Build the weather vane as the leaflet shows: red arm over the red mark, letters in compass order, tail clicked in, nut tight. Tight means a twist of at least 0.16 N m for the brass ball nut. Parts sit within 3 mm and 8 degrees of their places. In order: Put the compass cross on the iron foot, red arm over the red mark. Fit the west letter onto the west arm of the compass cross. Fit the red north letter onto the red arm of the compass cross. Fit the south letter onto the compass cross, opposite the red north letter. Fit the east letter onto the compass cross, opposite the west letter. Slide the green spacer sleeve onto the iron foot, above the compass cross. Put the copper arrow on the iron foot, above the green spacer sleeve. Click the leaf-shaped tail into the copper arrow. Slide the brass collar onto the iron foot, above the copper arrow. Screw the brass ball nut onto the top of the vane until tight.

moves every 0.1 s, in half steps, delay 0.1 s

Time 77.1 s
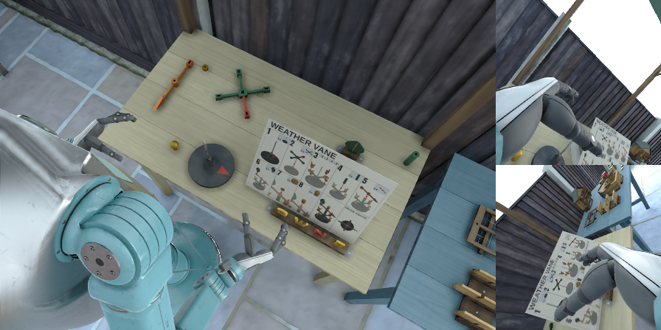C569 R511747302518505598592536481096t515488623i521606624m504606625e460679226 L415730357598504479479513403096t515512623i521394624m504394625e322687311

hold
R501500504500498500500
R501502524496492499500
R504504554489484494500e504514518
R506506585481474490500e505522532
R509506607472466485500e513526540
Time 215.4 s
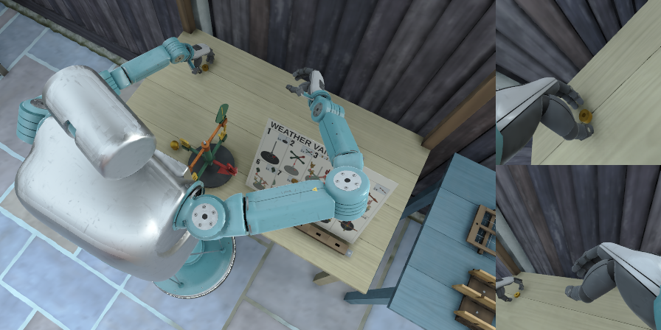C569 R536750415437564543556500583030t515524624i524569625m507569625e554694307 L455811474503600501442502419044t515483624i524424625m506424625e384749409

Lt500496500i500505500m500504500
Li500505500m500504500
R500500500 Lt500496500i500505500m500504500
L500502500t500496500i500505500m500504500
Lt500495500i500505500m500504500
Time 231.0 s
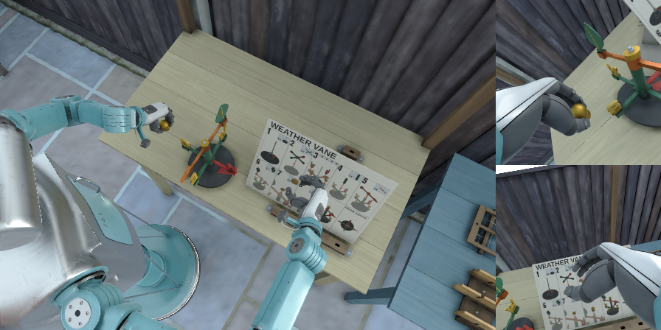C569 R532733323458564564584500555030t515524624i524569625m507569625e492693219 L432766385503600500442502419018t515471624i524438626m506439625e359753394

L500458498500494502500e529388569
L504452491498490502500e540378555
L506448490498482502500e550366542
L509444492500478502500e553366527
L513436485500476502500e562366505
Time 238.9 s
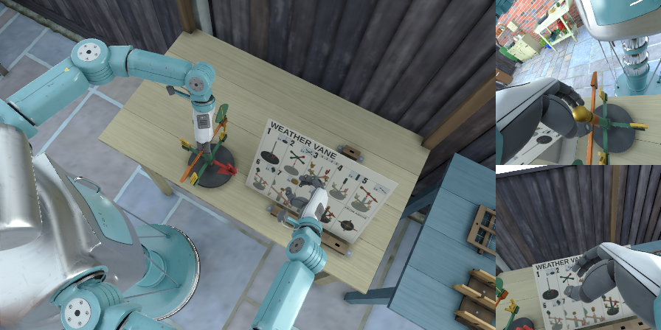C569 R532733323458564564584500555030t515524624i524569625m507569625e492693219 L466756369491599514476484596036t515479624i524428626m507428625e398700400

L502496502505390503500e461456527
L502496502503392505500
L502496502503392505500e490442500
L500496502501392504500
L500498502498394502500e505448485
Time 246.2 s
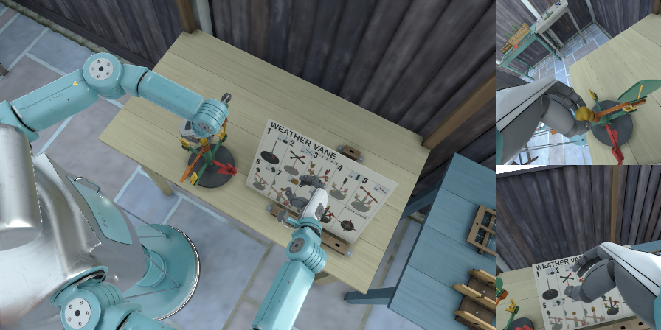C569 R532733323458564564584500555030t515524624i524569625m507569625e492693219 L465755368523597498594478475026t515476624i524434626m506436625e412695383

Lt500504500i500496500m500496500
Lt500505500i500494500m500494500
L500500502t500502500
hold
Lt500499500m500498500
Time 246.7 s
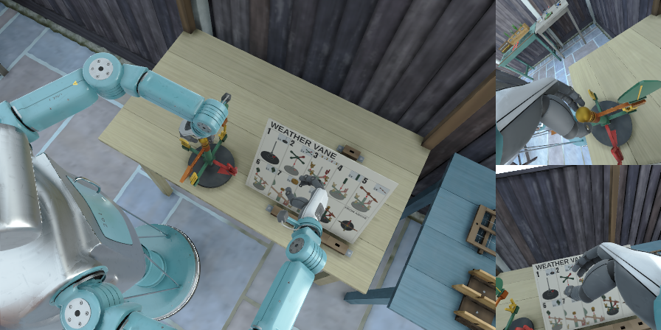C569 R532733323458564564584500555030t515524624i524569625m507569625e492693219 L465755368523597499594477475036t515480624i524428626m506429625e412695383

L500500500500490500500
L500500500500478500500e505498495
L502500498500448500500
L501500496500412500500
L501502496500390500500e500512502
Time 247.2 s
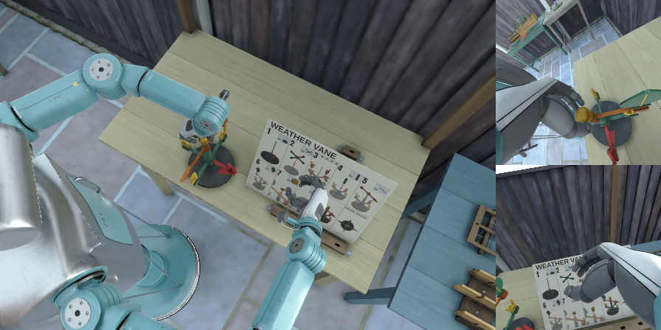C569 R532733323458564564584500555030t515524624i524569625m507569625e492693219 L465754368523597504597477493037t515479624i524427626m506428625e413695383

L503502497500382500500
L504500499500382500500
L504500499500382500500
L504500499500382500500e463500549
L504500499500382500500
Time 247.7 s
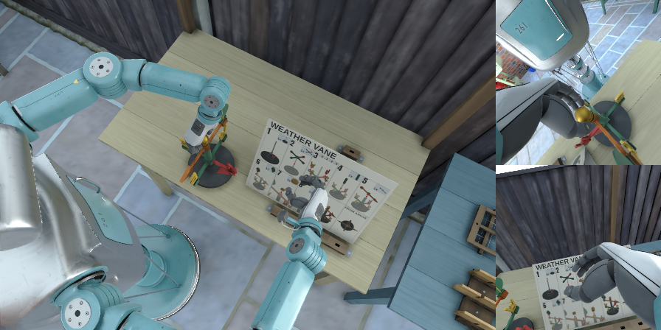C569 R532733323458564564584500555030t515524624i524569625m507569625e492693219 L466755368509597522556477580037t515479624i524427626m506427625e410699387

L504498501500382500500
L502500502500382500500e446488555
L503500503500382498500
L503500503500382498500e450468542
L502500502498384498500
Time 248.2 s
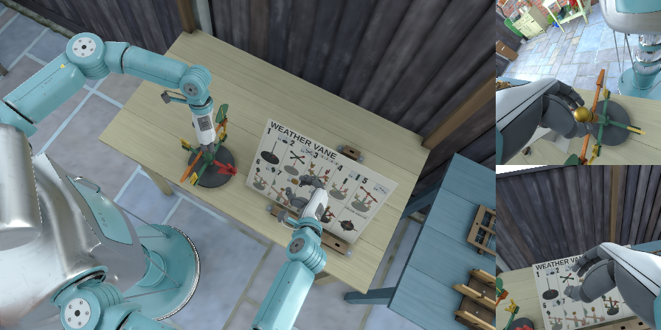C569 R532733323458564564584500555030t515524624i524569625m507569625e492693219 L466755368485597519456476587037t515479624i524427626m506427625e397696401

L502500502498388500500
L501500504498394500500e481452508
L501500504500396500500
L499500504500394498500
L498500502500392498500e510460481
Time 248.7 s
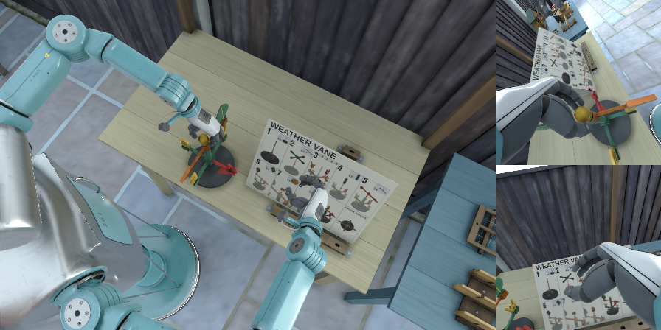C569 R532733323458564564584500555030t515524624i524569625m507569625e492693219 L466755369477597498403477511037t515479624i524427626m506427625e391685404

L498498502500388500500
L498500502500384500500
L498500502500382500500e540482459
L497500503500380498500
L496500501500380500500e543496454
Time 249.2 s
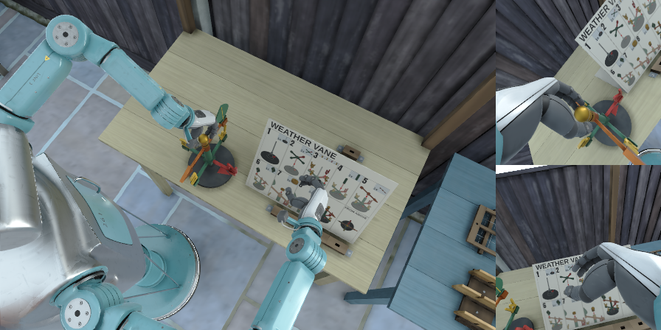C569 R532733323458564564584500555030t515524624i524569625m507569625e492693219 L466755369490597479440477424037t515479624i524427626m506427625e397678397

L496500499500382500500
L496500499500382500500
L495500497500382500500e536516459
L497500497502392500500
L500500498502434500500
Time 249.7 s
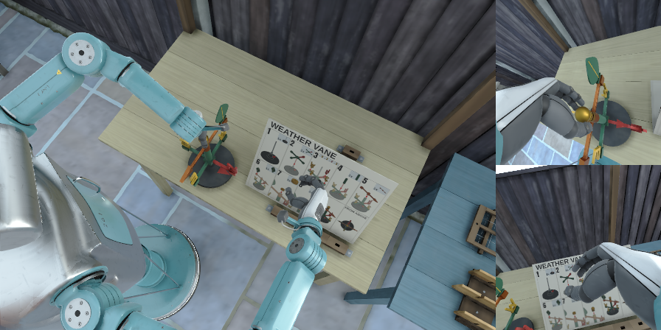C569 R532733323458564564584500555030t515524624i524569625m507569625e492693219 L465755369514597481539477411037t515479624i524427626m506427625e408680386

hold
L500500500500498500500
hold
Li500502499
Lt500495500i500506499m500504500
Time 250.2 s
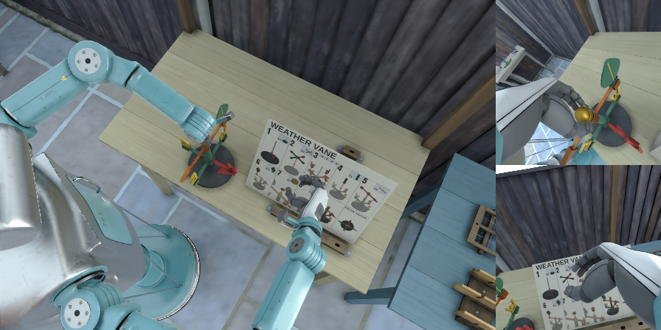C569 R532733323458564564584500555030t515524624i524569625m507569625e492693219 L465755369518597487563478426037t515479624i524427626m506427625e410681383

Li500506500
Lt500495500m500504500
Lt500496500i499504500m500504500
Lt500501500i499505500m500504500
Li500501500m500504500
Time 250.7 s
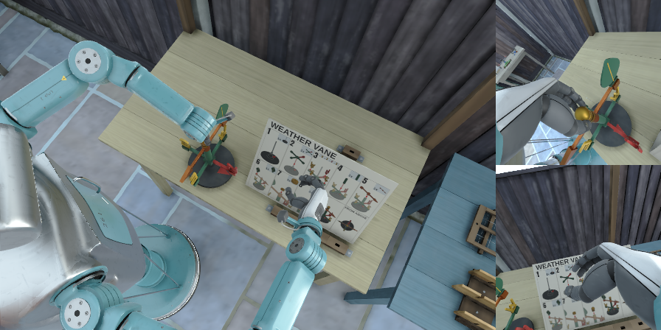C569 R532733323458564564584500555030t515524624i524569625m507569625e492693219 L465755369518597487563478425026t515474624i524433626m506432625e410681383

Lt500499500i500501500m500499500
Lt500492499i500503499m500501499
Lt501487497i499506498m500504498
Lt501487497i499507498m500505498
Lt501487497i499508498m500506498
Lt501488497
L500500502500514500500
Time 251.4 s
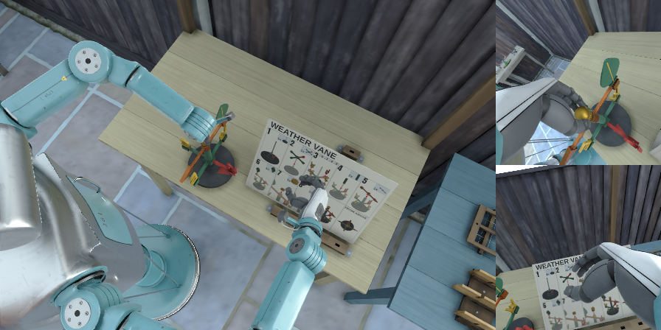C569 R532733323458564564584500555030t515524624i524569625m507569625e492693219 L466755369518597486563478425023t515472624i524435625m506434624e410681383

L500500502500536500500t501490497i499506498m500504499
L500500502500568500500e481480518
L503500503500594500500t500490498
L505500503500610500500
L504500501500616500500e460490543
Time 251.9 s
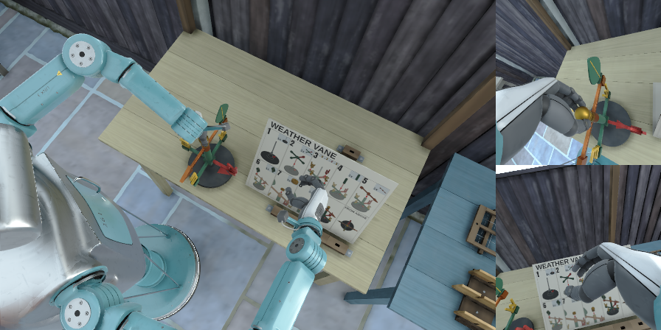C569 R532733323458564564584500555030t515524624i524569625m507569625e492693219 L466755369511597480524478406023t516473624i524435625m506435625e406678387

L504500499500616500500
L504500499500616500500t500489497e456500544
L503500497500616500500t500490498
L503500497500616500500
L503500495500612500500e466522534
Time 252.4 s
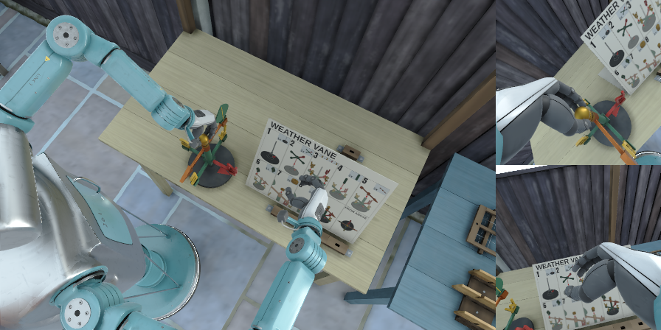C569 R532733323458564564584500555030t515524624i524569625m507569625e492693219 L466755369488597481430478432023t515473624i524435625m506434625e396678398

L501500496500608500500
L501500494500606500500t501488497i498507499m500505499
L499500496500606500500t501491498i499506499m500504499
L499500494500608500500t501489497i499507498m500505498
L499500496500612500500t501487497i499508498m500506498e516562497
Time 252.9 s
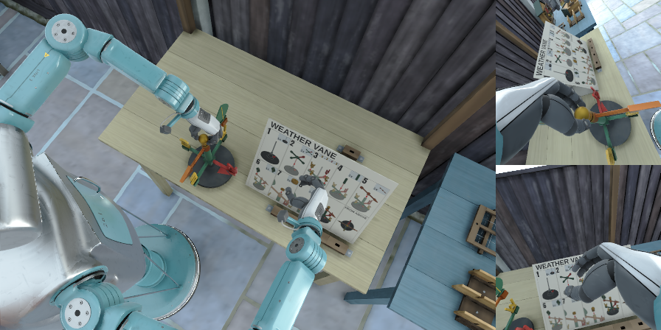C569 R532733323458564564584500555030t515524624i524569625m507569625e492693219 L466755369477597500405477520023t515472624i524435626m506434625e390686405

L497500495500616500500t501486496
L495500497500618500500
L495500497500618500500
L495500497500618500500t501488497e549512453
L495500497502618500500t502487497
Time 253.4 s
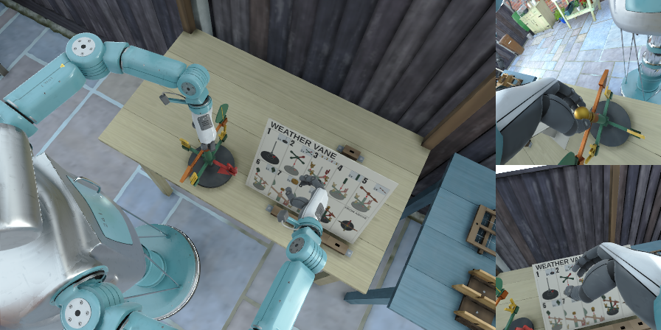C569 R532733323458564564584500554030t515524624i524569625m507569625e492693219 L466755368487597519468477592023t515472624i524435626m506434625e399699400

L494500499502616500500t502486496e551494444
L494500501502616500500
L494500501502616500500e537488451
L495500503502618500500
L497500505502618500500
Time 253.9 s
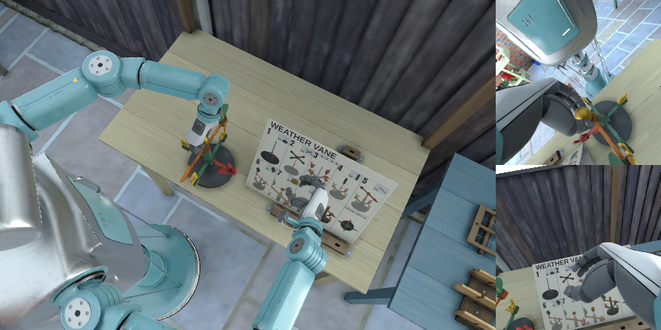C569 R532733323458564564584500555030t515524624i524569625m507569625e492693219 L465755368511597520564478574023t516473624i524436626m506435625e410699386

L497500505502616502500e514484479
L497500505502616500500
L499500504502604500500
L499500504502562500500
Lt499485496
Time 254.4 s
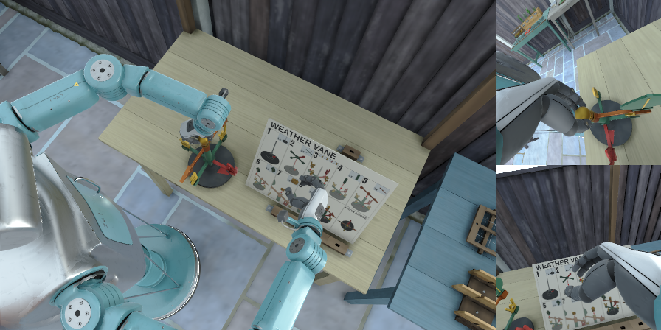C569 R532733323458564564584500555030t515524624i524569625m507569625e492693219 L465755368523597501596477484023t517473624i524436626m506436625e413695383

L500500502502504500500
hold
hold
Lt498487496i499506498
Lt499494499i499503499m500502499
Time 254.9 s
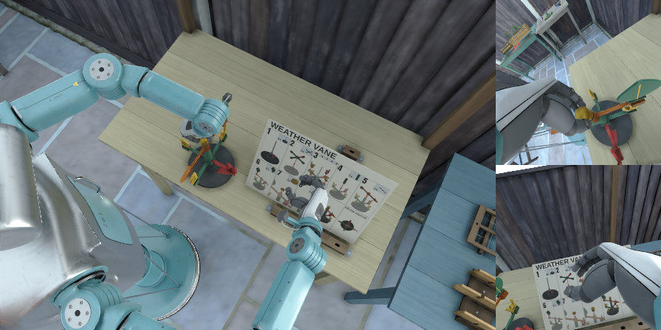C569 R532733323458564564584500555030t515524624i524569625m507569625e492693219 L465755368522597498594478475023t517473624i524435626m506435625e413695383

Lt500501500i500499500m500499500
hold
Lt500501500i500498500m500498500
Lt500502500i500498500m500498500
Lt500504500i500496500m500496500
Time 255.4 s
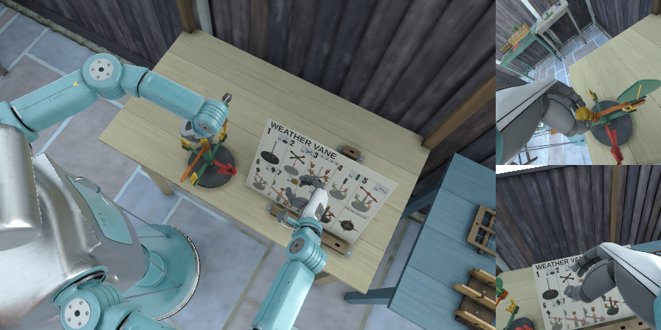C569 R532733323458564564584500555030t515524624i524569625m507569625e492693219 L465755368523597499594478475027t517475625i524433626m506434625e413695383

Lt499505500i500494500m500495500
Lt499503500
Lt499501500i500498500
Lm500499500
L500500500500492500500
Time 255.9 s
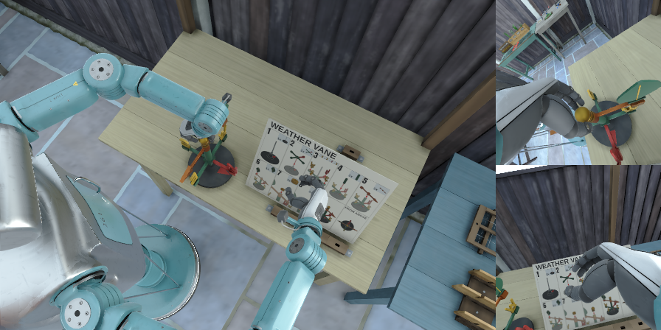C569 R532733323458564564584500555030t515524624i524569625m507569625e492693219 L465755369523597499594478475037t516479625i524428626m507428625e413695383

L500500498500478500500
L500500498500448500500e507502492
L501500496500412500500
L503500495500388500500
L503502495500382500500
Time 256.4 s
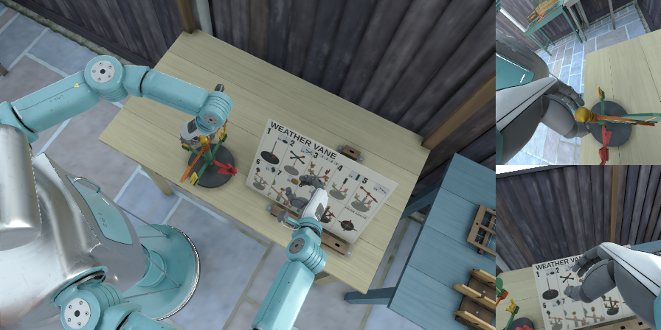C569 R532733323458564564584500555030t515524624i524569625m507569625e492693219 L465755368521597510595477521037t516479625i524428626m507428625e413696382

L502500498502382500500e484506528
L502500500500382500500
L504498499500382500500
L504500499500382500500e458498554
L504500501500382498500
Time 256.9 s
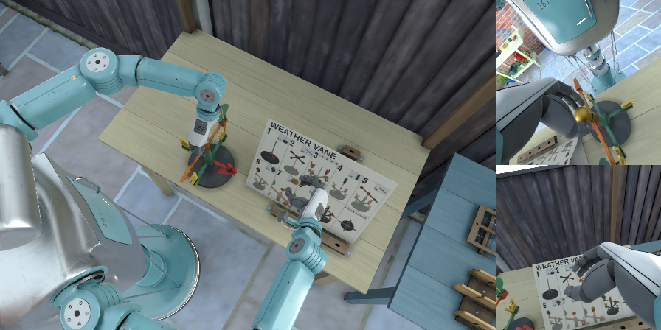C569 R532733323458564564584500555030t515524624i524569625m507569625e492693219 L466755368501597524527477593037t516479625i524428626m507428625e408699390

L504500501500382498500
L503500503500382500500e445478549
L503500503500382500500
L503498503500386498500
L500498502498390498500e467456519
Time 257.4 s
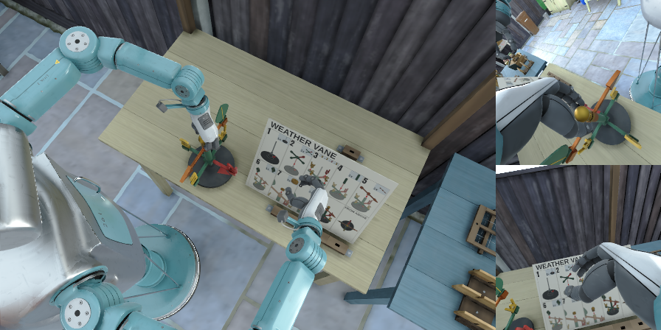C569 R532733323458564564584500555030t515524624i524569625m507569625e492693219 L466755369480597514431476569036t516479625i524428626m507428625e395694402

L501500504498392498500
L501500504498394500500
L498500502498394500500e501452487
L498500502500392500500
L498500502500388500500
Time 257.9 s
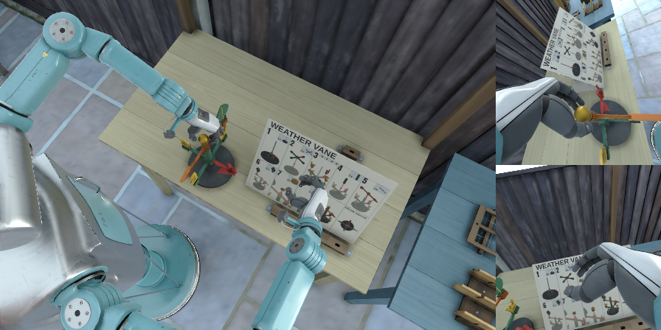C569 R532733323458564564584500555030t515524624i524569625m507569625e492693219 L466755369478597491404477483036t516479625i524428626m507428625e391683404

L498500502500384498500e532476467
L497500503500382498500
L497500503500382500500e543486454
L496500501500380500500
L496498499502380500500
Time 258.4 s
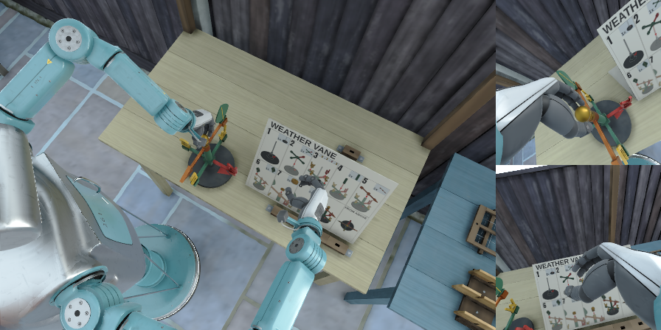C569 R532733323458564564584500555030t515524624i524569625m507569625e492693219 L465755369497597477467477409036t516479625i524428626m507428625e399677395

L495500497500382500500
L497502497500382500500e540520457
L498500498500394500500
L498500498500434500500
hold
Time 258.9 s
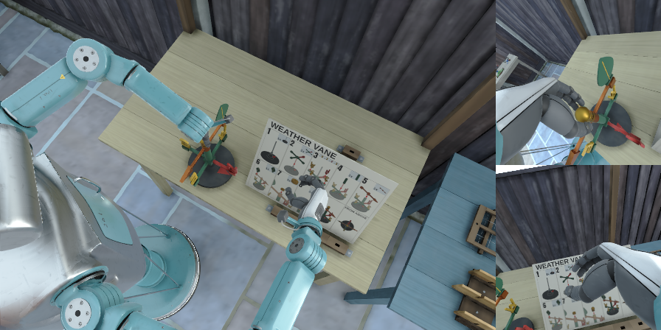C569 R532733323458564564584500555030t515524624i524569625m507569625e492693219 L465755369518597485559477423036t516479625i524428626m507428625e409680384

L500500500
hold
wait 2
Lt499496500i500504500m500503500
Lt499494500i500506500m500505500
Li500506500
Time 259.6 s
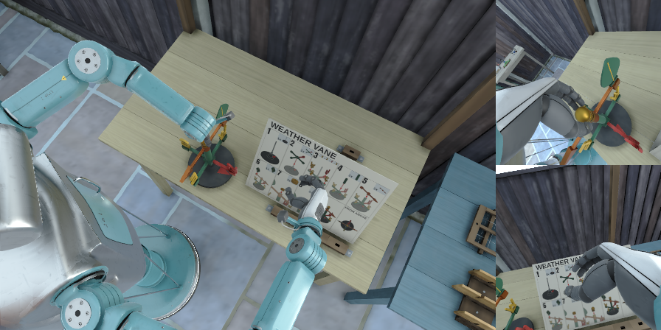C569 R532733323458564564584500555030t515524624i524569625m507569625e492693219 L465755369519597486563477425035t515479625i524429626m507429625e410681383

Lt500495500i500506500m500505500
Lt501500500i500506500m500505500
Li499501499m500505500
Lt500495499i499503499m500501500
Lt501488497i499505498m500502498
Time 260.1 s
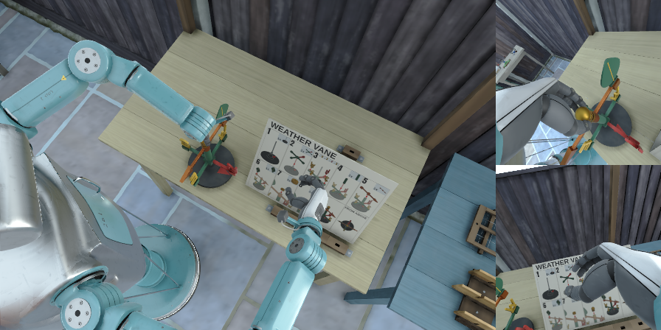C569 R532733323458564564584500555030t515524624i524569625m507569625e492693219 L465755369519597486563477425025t515476625i524435626m507435626e410681383

Lt501483496i499508498m500504498
Lt501484496i499509498m499506498
hold
hold
L500500500500504500500
L500500502500526500500
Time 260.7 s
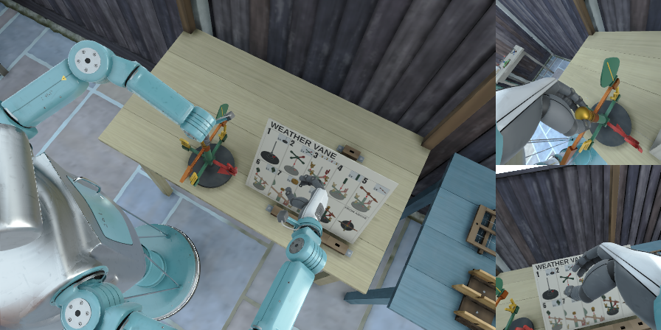C569 R532733323458564564584500555030t515524624i524569625m507569625e492693219 L465755369519597486562477425023t515473624i524436626m506435625e410681383

L500500502500552500500e488482511
L503500503500582500500
L505500503500604500500
L504500501500612500500
L504500501500614500500e462492541
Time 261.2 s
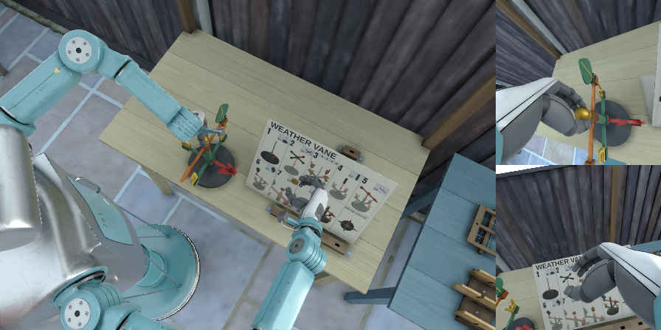C569 R532733323458564564584500555030t515524624i524569625m507569625e492693219 L466755369506597477504477403022t515473624i524436626m506436625e405678388

L504500499500616500500
L504500499500616500500e458502542
L503500497500616500500
L503500495500616500500
L503500495500612500500e470524531
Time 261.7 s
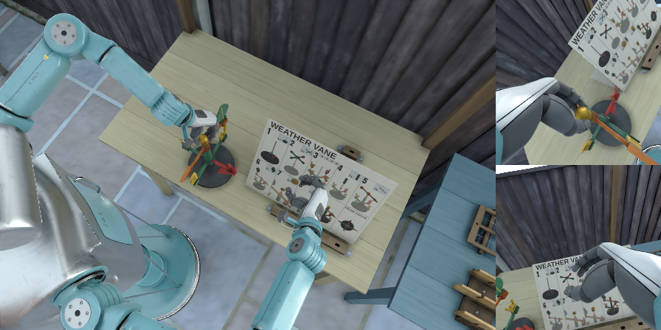C569 R532733323458564564584500555030t515524624i524569625m507569625e492693219 L466755369483597484418477448022t515473624i524435626m506435625e395678399

L501500496500608500500
L501500496500606500500
L501500494500606500500
L499500494500608500500e513562501
L497500495500614500500
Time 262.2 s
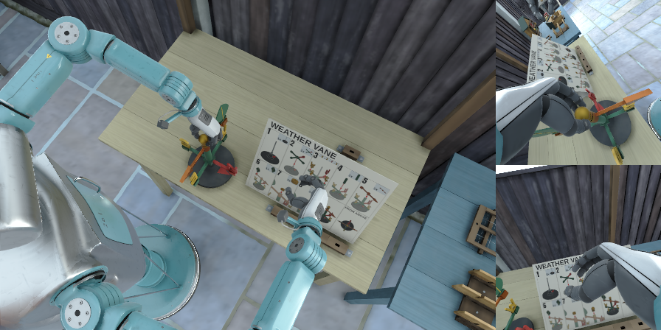C569 R532733323458564564584500555030t515524624i524569625m507569625e492693219 L466755369477597505411477538022t515473624i524436626m506435625e391688405

L497500495500618500500
L497500495500618500500
L495500497500616500500
L495500497500618500500e552508448
L494500499500618500500
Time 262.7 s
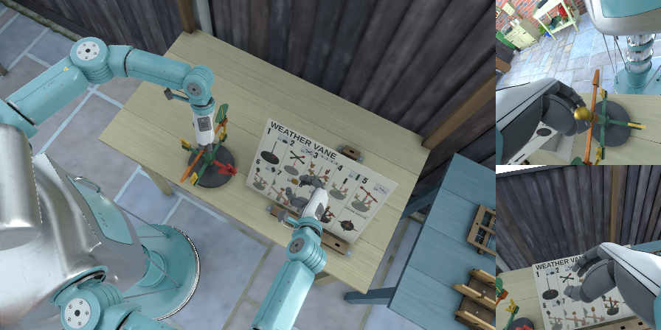C569 R532733323458564564584500554030t515524624i524569625m507569625e492693219 L466755368492597521488478597022t515473624i524436626m506435625e400700398

L494500499502618500500e547490445
L494500501502616500500
L494500501502616500500
L495500503502618500500e527486464
L497500505504618501500
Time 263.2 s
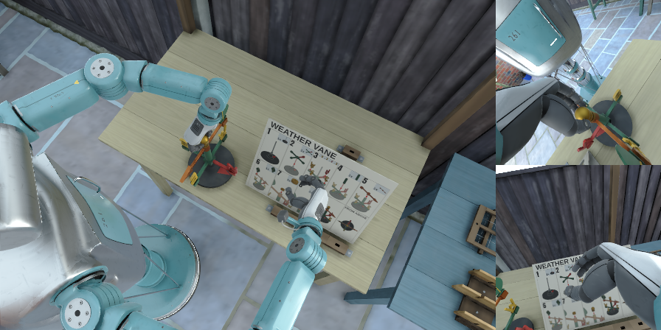C569 R532733323458564564584500555030t515524624i524569625m507569625e492693219 L465755368515597516578478559022t515473624i524436626m506436625e411699385

L497500505504618501500
L497500507502616500500e498482502
L499500504502584500500
L498498502502538500500t499485496m501505497
hold
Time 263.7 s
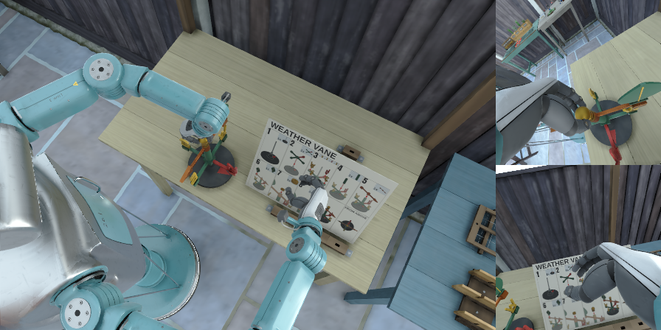C569 R532733323458564564584500555030t515524624i524569625m507569625e492693219 L465755368523597499594477476022t516473624i525436626m506436625e413695383

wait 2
Lt499490498i499506499m500503499
Lt500498500i500501500m500501500
Lt500501500i500499500m500499500
Lt500501500i500499500m500499500
L500500502t500502500i500498500m500498500
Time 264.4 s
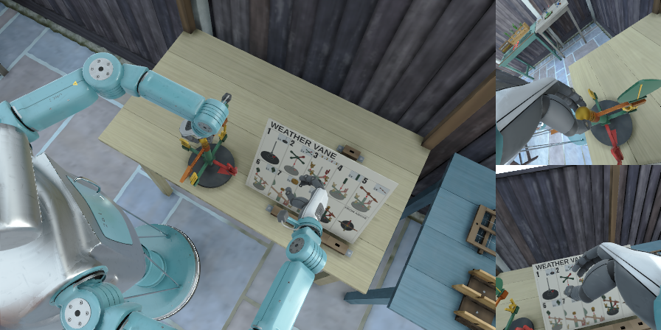C569 R532733323458564564584500555030t515524624i524569625m507569625e492693219 L465755368523597498594477475026t516475625i525434626m507435625e412695383

L500500502502500500500t500502500i500497500m500497500
Lt500505500i499492500m500494500
Li499494499
Lt500502500
Li500500499
L500500500500496500500t500499500
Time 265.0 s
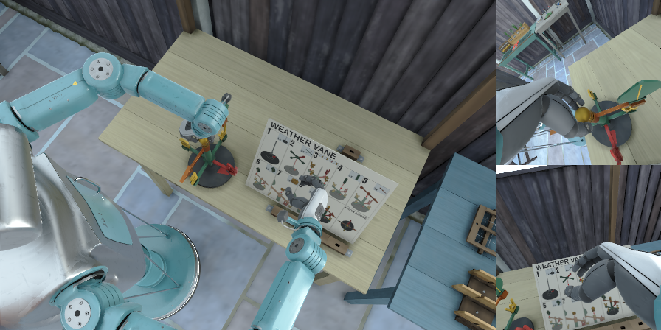C569 R532733323458564564584500555030t515524624i524569625m507569625e492693219 L465755368523597499594477475037t515480625i524427626m507428625e412694383

L500500500500486500500
L502500498500466500500
L502500498500430500500
L502500498500400500500e503510497
L501500496500388500500
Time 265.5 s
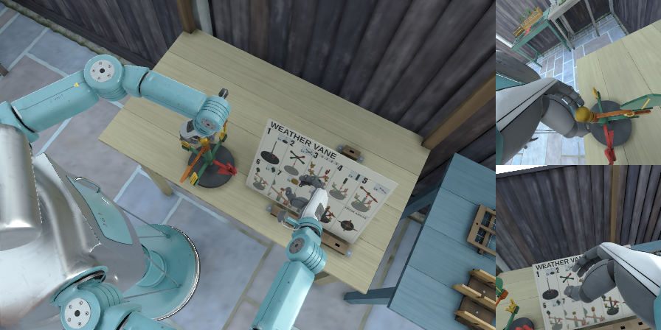C569 R532733323458564564584500555030t515524624i524569625m507569625e492693219 L465755368523597506597477501036t515479625i524428625m507428625e413696382

L503500497500386500500
L503502497500384500500
L504500499500384500500e470504543
L504500499500384500500
L504498501500384500500e454494555
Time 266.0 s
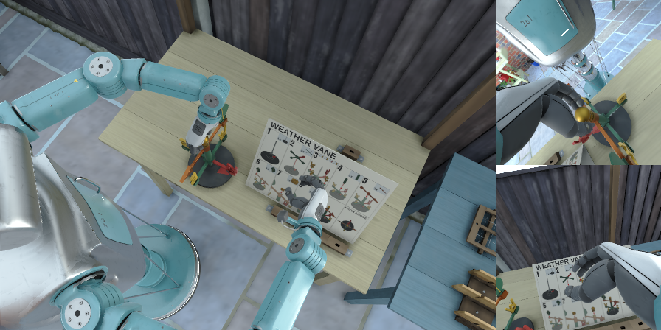C569 R532733323458564564584500555030t515524624i524569625m507569625e492693219 L466755368507597522549477584036t515479625i524428625m507428625e409699388

L504500501500384500500
L503500503500384500500e446484553
L503500503500384498500
L503500503500386498500
L502500502498390498500e464458524
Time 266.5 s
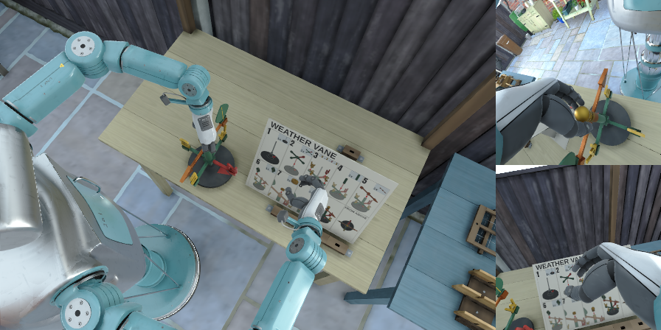C569 R532733323458564564584500555030t515524624i524569625m507569625e492693219 L466755369484597518451476584036t515479625i524428625m507428625e397696401

L500500502498392500500
L501498504500394500500
L499500504500394500500
L501500504500392498500
L498500502498390498500e515458476
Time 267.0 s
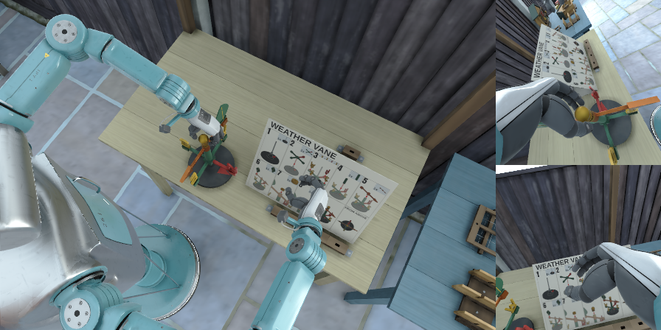C569 R532733323458564564584500554030t515524624i524569625m507569625e492693219 L466755369477597497403477507036t515479625i524428625m507428625e391684404

L498500502498386500500
L498498502500384500500
L498500502500384500500
L497500503502384500500e544494456
L496500501500382500500
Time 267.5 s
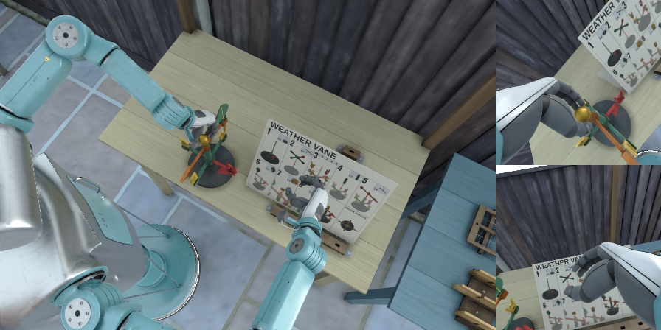C569 R532733323458564564584500555030t515524624i524569625m507569625e492693219 L466755369491597479443477421036t515479625i524428625m507428625e397677396

L496500499500384500500e545504452
L498500498500418500500
L498500498502464500500
hold
L500500500500500500500
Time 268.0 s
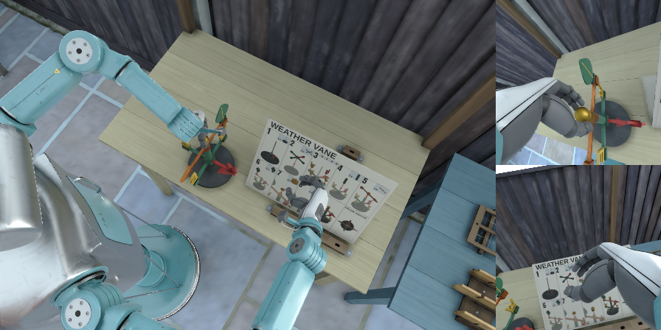C569 R532733323458564564584500555030t515524624i524569625m507569625e492693219 L466755369509597479517478404036t515479625i524428625m507428625e406678388

hold
hold
hold
Lt500498499m500501500
Lt500494499i499504500m500505500
Lt500495500
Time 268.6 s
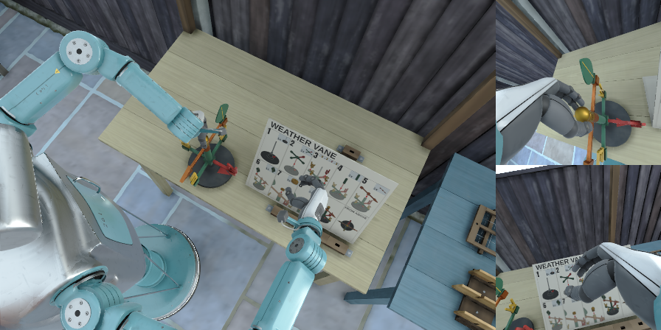C569 R532733323458564564584500555030t515524624i524569625m507569625e492693219 L466755369509597479517478404034t516478624i524428625m507429625e406678387

Li500504500m500505500
Lt500497500i500504500m500505500
Lt499501500i500504500m499500500
Li500504500
Lt500496499i500501500m500503499
Lt501490498i499503499m500506498
hold
Lt500490498i499504499
hold
Lm500506499
L500500500500516500500t501490498
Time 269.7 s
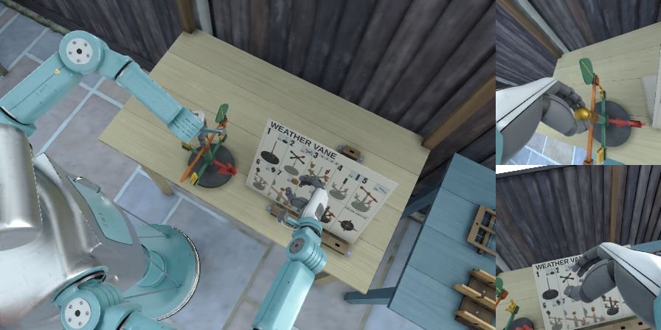C569 R532733323458564564584500555030t515524624i524569625m507569625e492693219 L466755369509597479517478404024t515473624i523434625m506434625e406678387

L500500502500540500500i500505499m500506498
L502500502500568500500
L504502501500594500500t499489497e466490534
L504500499500608500500
L503500497500612500500t499488497
